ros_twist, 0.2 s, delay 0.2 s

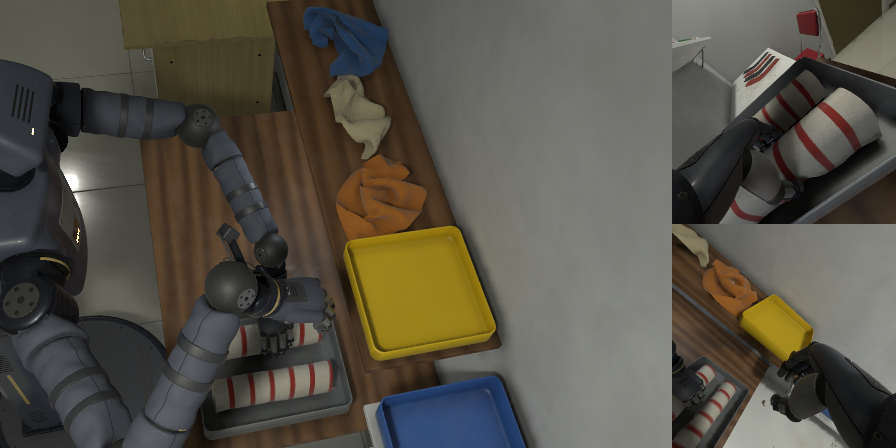R 490 -330 1333, 9 1 -100, 99 9 9, 26, tips 15 26 124, 21 67 125, 4 67 125, -12 68 122, -27 70 109. L 479 -178 899, 0 -5 -100, 8 100 -5, 58, tips 18 -10 125, 21 -84 125, 3 -83 125, -13 -82 121, -28 -79 109. Base. Camera 297 -816 2424, 23 50 -84, 97 -23 12

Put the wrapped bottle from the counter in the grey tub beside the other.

right_twist: {linear: {x: 0.000, y: 0.000, z: 0.000}, angular: {x: 0.00, y: 0.00, z: 0.00}}
right_gripper: {position: 0.026}
right_thumb: {thumb_x: 0.000, thumb_y: 0.000, thumb_z: 0.000}
right_index: {index_x: 0.000, index_y: 0.000, index_z: 0.000}
right_middle: {middle_x: 0.000, middle_y: 0.000, middle_z: 0.000}
right_ring: {ring_x: 0.000, ring_y: 0.000, ring_z: 0.000}
right_little: {little_x: 0.000, little_y: 0.000, little_z: 0.000}
left_twist: {linear: {x: -0.003, y: -0.002, z: -0.014}, angular: {x: 0.00, y: 0.00, z: 0.00}}
left_gripper: {position: 0.043}
left_thumb: {thumb_x: 0.000, thumb_y: 0.000, thumb_z: 0.000}
left_index: {index_x: 0.000, index_y: 0.000, index_z: 0.000}
left_middle: {middle_x: 0.000, middle_y: 0.000, middle_z: 0.000}
left_ring: {ring_x: 0.000, ring_y: 0.000, ring_z: 0.000}
left_little: {little_x: 0.000, little_y: 0.000, little_z: 0.000}
cmd_vel: {linear: {x: 0.000, y: 0.000}, angular: {z: 0.00}}
